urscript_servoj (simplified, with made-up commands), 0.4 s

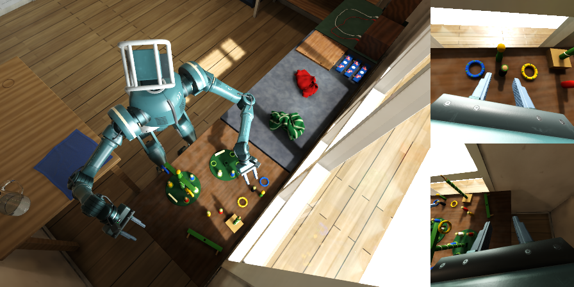R joints 49 70 -7 99 -98 92 -2, 493 -441 327, 63 20 -75, 31 -95 0, 46. L joints 65 34 -70 92 -140 68 48, 619 136 86, 63 -10 -77, -17 -99 -1, 46. Torso joints 339. Base. Camera 735 -302 1322, -30 32 -90, 67 74 4
right: servoj([0.8473, 1.2210, -0.1237, 1.7207, -1.7069, 1.6106, -0.0423])
right: rq_move(149)
left: servoj([1.1308, 0.5908, -1.2294, 1.6056, -2.4376, 1.1797, 0.8394])
left: rq_move(148)
set_torso([0.339])
set_base([0.000, 0.000, 0.0000])

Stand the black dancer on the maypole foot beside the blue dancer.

right: servoj([0.8482, 1.2198, -0.1248, 1.7192, -1.7075, 1.6107, -0.0430])
left: servoj([1.1233, 0.5755, -1.2343, 1.5707, -2.4464, 1.1561, 0.8305])
set_base([0.000, 0.000, -0.0001])
